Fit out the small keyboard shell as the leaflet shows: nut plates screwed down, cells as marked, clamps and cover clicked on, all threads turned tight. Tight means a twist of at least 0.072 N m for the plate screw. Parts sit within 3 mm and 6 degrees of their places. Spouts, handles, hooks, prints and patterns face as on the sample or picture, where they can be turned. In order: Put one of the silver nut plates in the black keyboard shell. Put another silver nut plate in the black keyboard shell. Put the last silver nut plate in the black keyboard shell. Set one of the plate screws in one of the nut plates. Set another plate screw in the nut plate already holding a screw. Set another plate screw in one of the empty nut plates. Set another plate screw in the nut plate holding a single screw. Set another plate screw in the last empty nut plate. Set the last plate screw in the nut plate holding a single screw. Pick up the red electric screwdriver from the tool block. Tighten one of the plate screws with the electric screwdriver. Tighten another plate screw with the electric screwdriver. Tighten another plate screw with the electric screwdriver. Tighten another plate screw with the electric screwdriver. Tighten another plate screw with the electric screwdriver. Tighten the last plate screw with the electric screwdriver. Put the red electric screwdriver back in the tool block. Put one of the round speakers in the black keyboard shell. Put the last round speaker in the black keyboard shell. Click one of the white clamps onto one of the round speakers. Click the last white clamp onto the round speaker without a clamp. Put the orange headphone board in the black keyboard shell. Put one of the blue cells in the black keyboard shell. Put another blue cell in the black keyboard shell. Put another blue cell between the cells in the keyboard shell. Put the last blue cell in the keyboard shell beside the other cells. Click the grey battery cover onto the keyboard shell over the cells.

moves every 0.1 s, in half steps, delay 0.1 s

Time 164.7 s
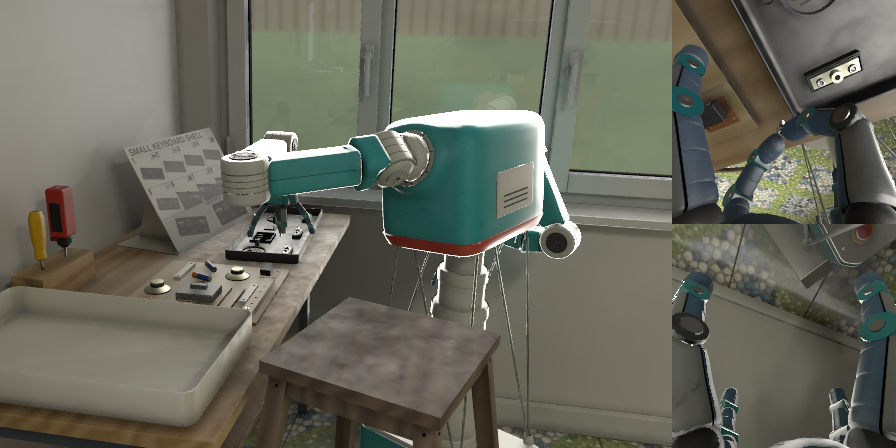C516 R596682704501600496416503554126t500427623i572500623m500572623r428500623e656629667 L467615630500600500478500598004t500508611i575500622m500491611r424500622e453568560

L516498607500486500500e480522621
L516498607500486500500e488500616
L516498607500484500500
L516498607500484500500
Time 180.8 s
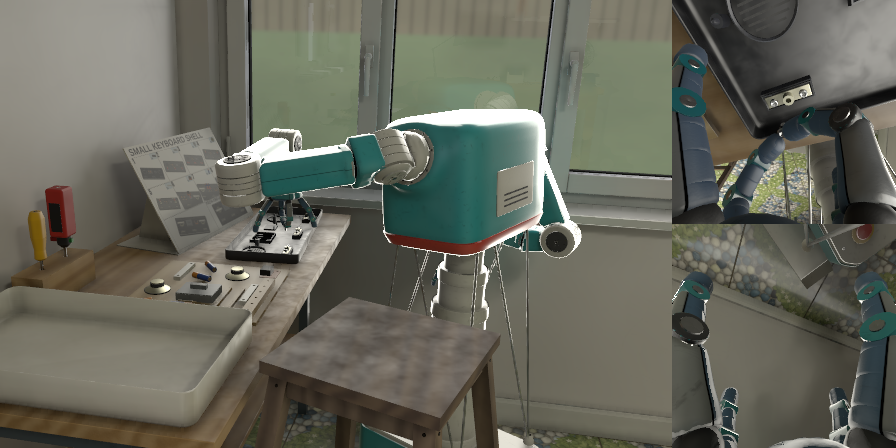C516 R596682704501600496416503554126t500427623i572500623m500572623r428500623e656628667 L469616647500600500467500594004t500508611i576500622m500491611r424500622e449573578

L517498609500484500500
L515498611500484500500
L517498609500486502500e509484608
L517498609500486502500e514474603
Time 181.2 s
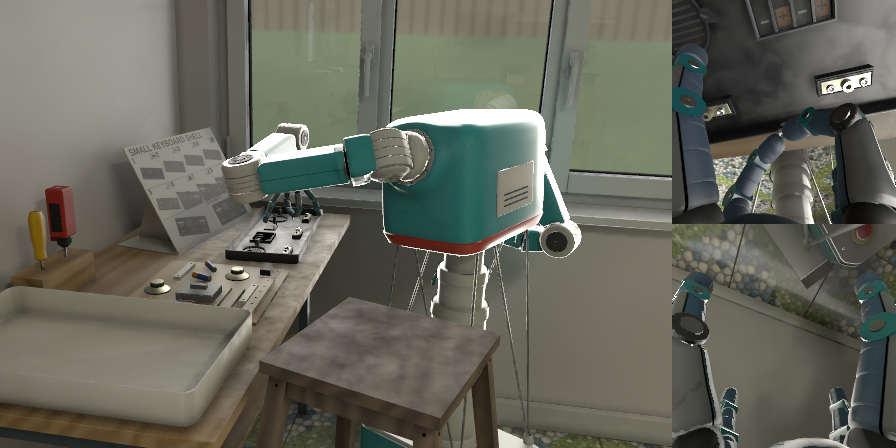C516 R596682704501600496416503554126t500427623i572500623m500572623r428500623e656628667 L473616671500600499456501590004t500508611i576500622m500491611r424500622e450574604

L517496609502484500500
L517496609502484500500
L515498609502484502500
L515498609500484502500
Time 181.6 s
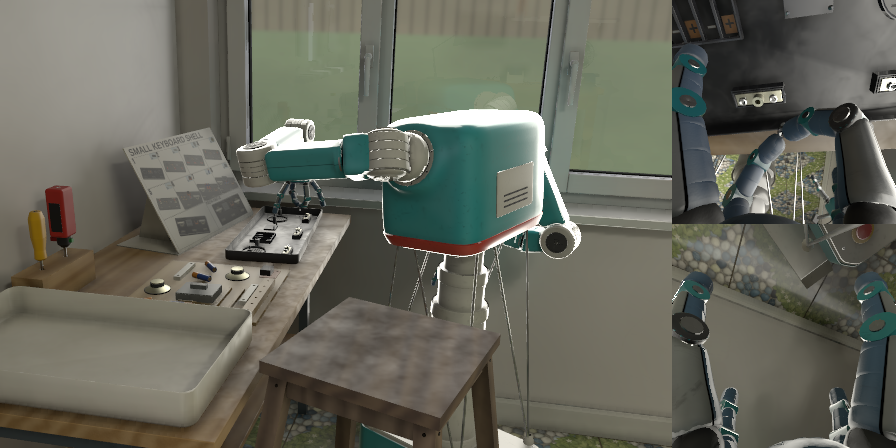C516 R596682704501600496416503554126t500427623i572500623m500572623r428500623e656629667 L476616695500600500446500584004t500508611i576500622m500491611r424500622e458571626

L515500609500484500500
L516510605502484500500
L515524599502484502500
L510530580502486502500
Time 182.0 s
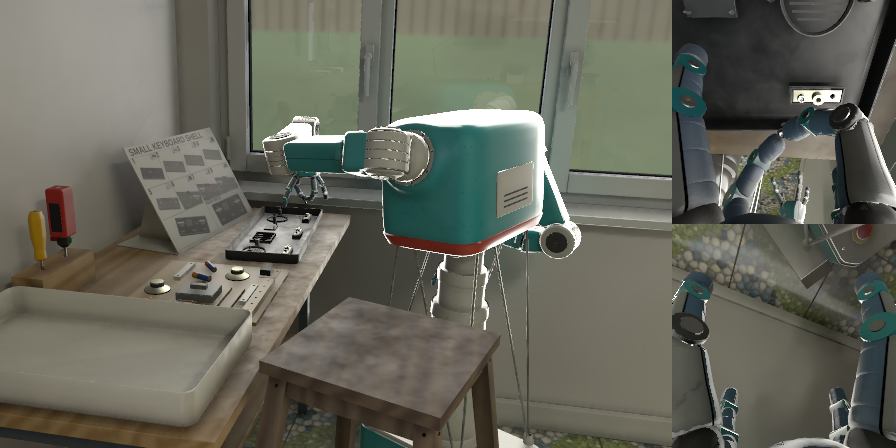C516 R596682704501600496416503554126t500427623i572500623m500572623r428500623e656629667 L479618715501600500437501578004t500508611i576500622m500491611r424500622e468569642

L505530554502490502500
L501522530502492502500
L500510512
L500500500500500500500t500492494m500510493
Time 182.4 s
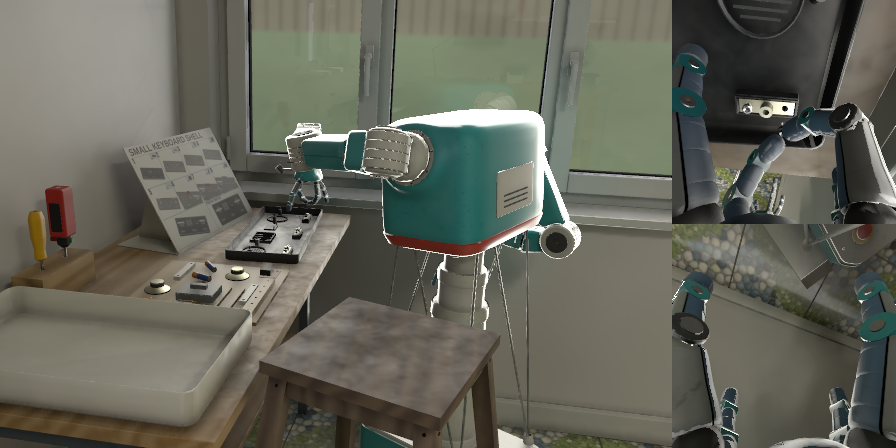C516 R596682704501600496416503554126t500427623i572500623m500572623r428500623e656629667 L480624726500600500432500573004t500508611i576500622m500491611r424500622e482569653

hold
hold
hold
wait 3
L502500498499500504500
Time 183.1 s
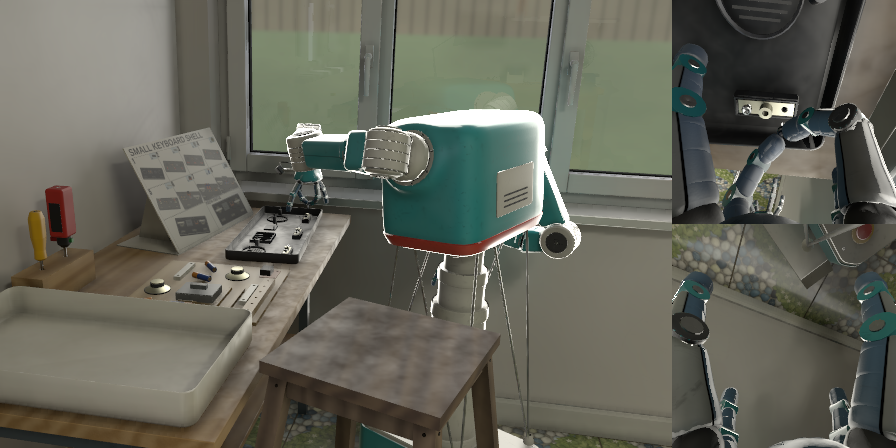C516 R596682704501600496416503554126t500427623i572500623m500572623r428500623e656629667 L480624726500600500432500573004t500508611i576500622m500491611r424500622e482569653

L502504500499500508500
L502504500499500508500
L500504500497500509500
L500504500497500509500
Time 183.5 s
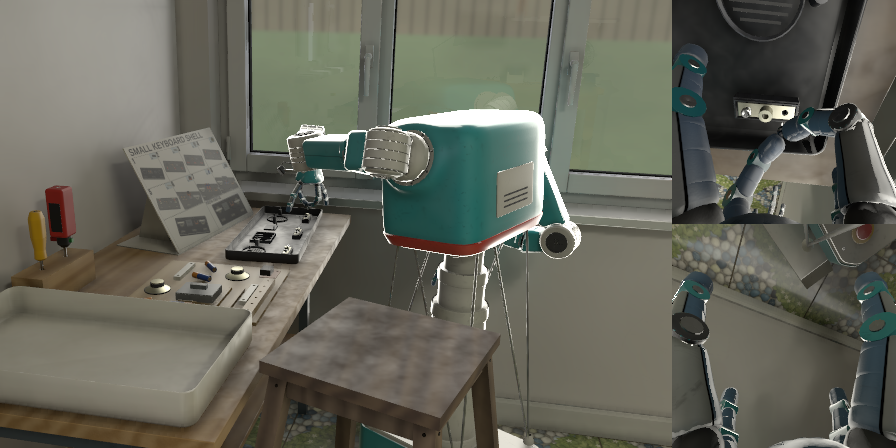C516 R596682704501600496416503554126t500427623i572500623m500572623r428500623e656629667 L480625726494600499432497573004t500508611i576500622m500491611r424500622e483570654

L502504500497500509500
L502504500499500508500
L502504500499500508500
hold
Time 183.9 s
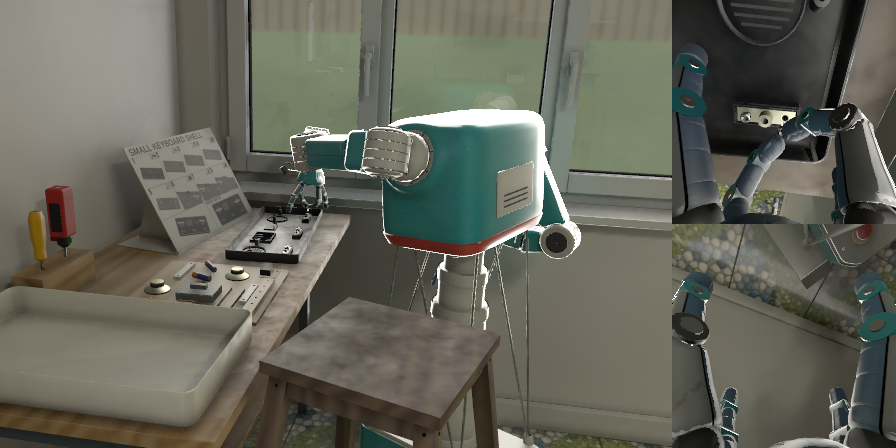C516 R596682704501600496416503554126t500427623i572500623m500572623r428500623e656629667 L480627726488599498432493573004t500508611i576500622m500491611r424500622e484570655

hold
hold
L500502500
L500508500
L502512500
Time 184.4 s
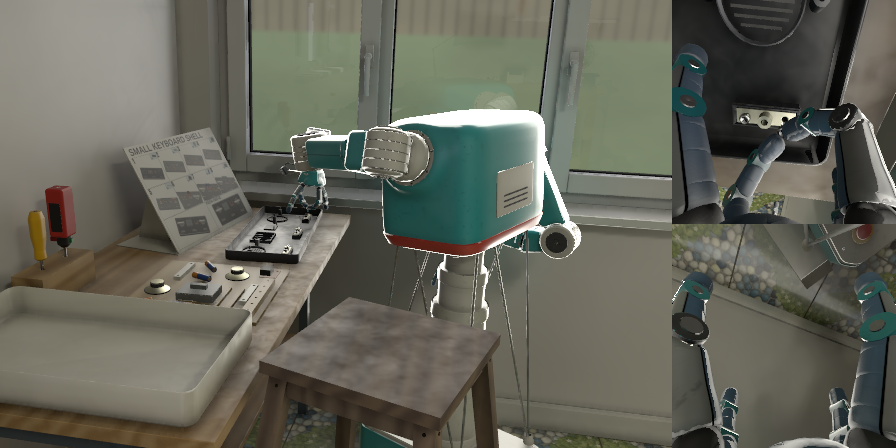C516 R596682704501600496416503554126t500427623i572500623m500572623r428500623e656629667 L480627726487599498432493573004t500508611i576500622m500491611r424500622e484570655

L502510500
L500508500
L500508500
hold
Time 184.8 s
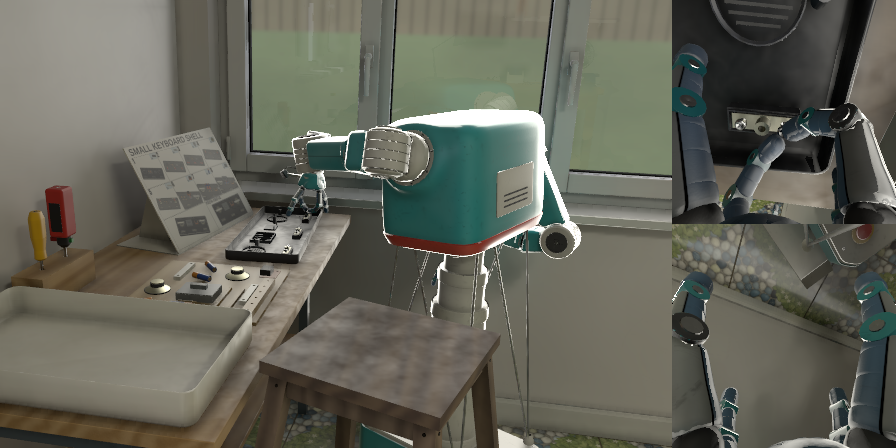C516 R596682704501600496416503554126t500427623i572500623m500572623r428500623e656629667 L480630726487599498432493573004t500508611i576500622m500491611r424500622e485572655

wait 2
Lt500496497m500505497
Lt500500499m500501500
Lt500502500m500498500
Lt500503500m500497500
Lt500505500i501500499m500495500r499500499
Lt500506500i511500494m500495500r490500495
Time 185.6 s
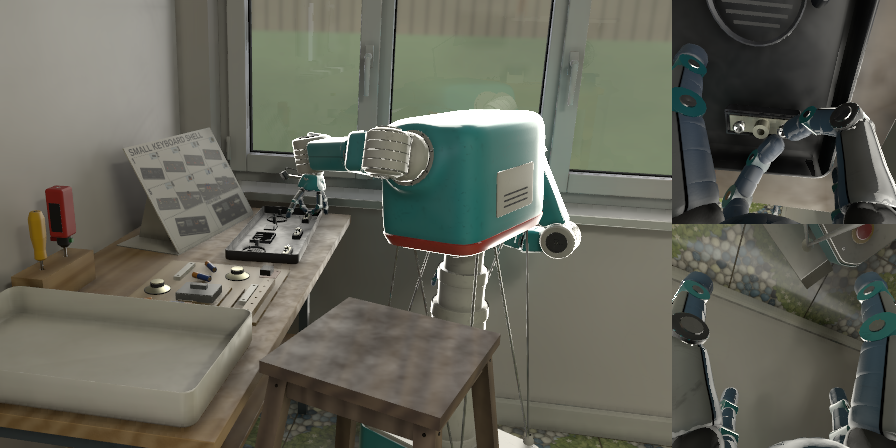C516 R596682704501600496416503554126t500427623i572500623m500572623r428500623e656629667 L480631726487599498432493573008t500510611i576500622m500489611r424500622e485572655

Lt500504500r486500492
Li511500493r488500493
Li511500492r490500493
Li509500493r492500494
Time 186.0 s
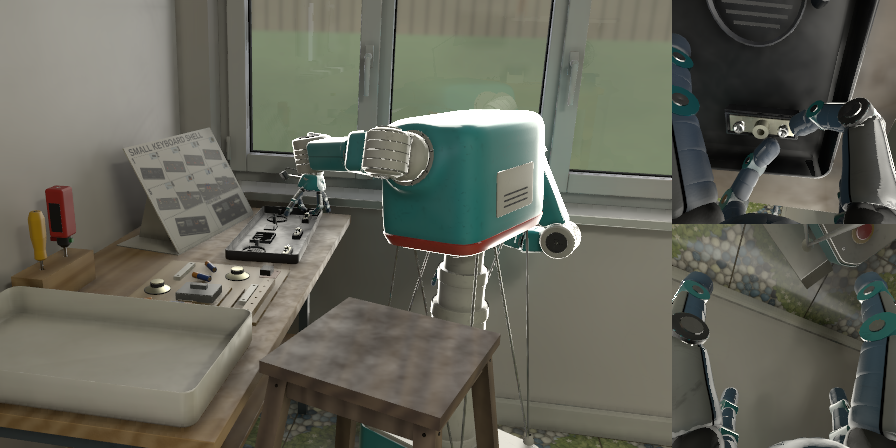C516 R596682704501600496416503554126t500427623i572500623m500572623r428500623e656629667 L480631726487599498432493573017t500515611i587500615m500485611r412500615e485572655

Li507500495r494500495
Li504500497r496500497
hold
hold
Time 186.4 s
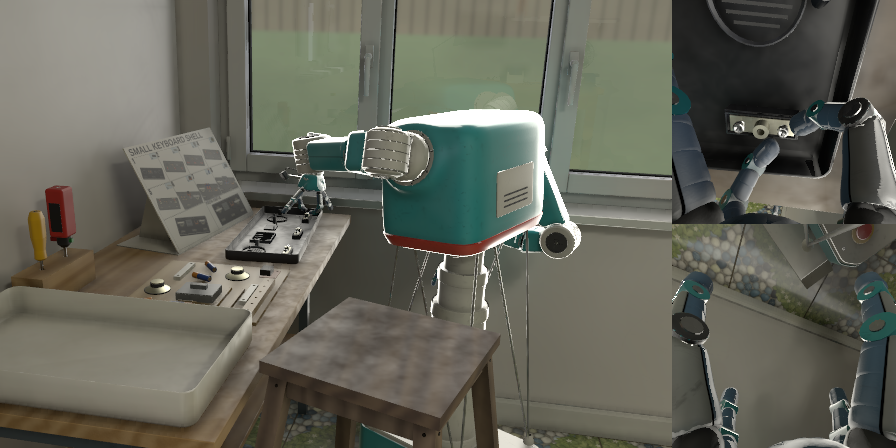C516 R596682704501600496416503554126t500427623i572500623m500572623r428500623e656629667 L480631726487599498432493573017t500515611i596500609m500485611r404500608e485572655

L502476500
L500456500
L500450500
L500456498
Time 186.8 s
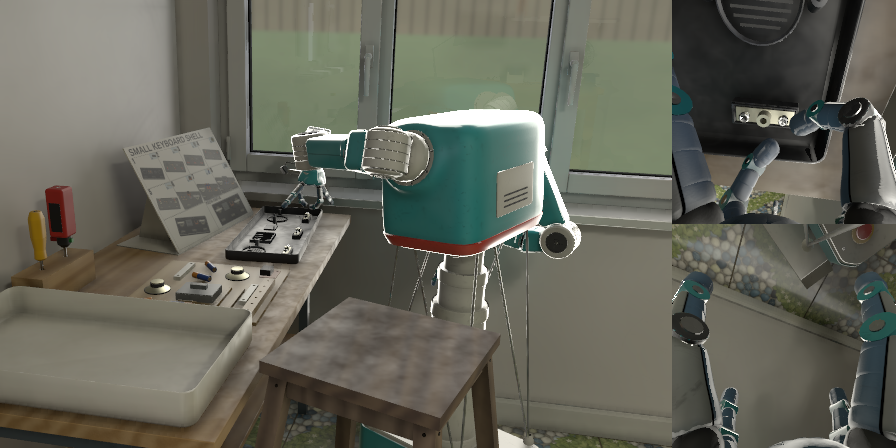C516 R596682704501600496416503554126t500427623i572500623m500572623r428500623e656629667 L480624726488599498432493573017t500515611i596500608m500485611r404500609e484568655

L500472498
L502488500
hold
hold
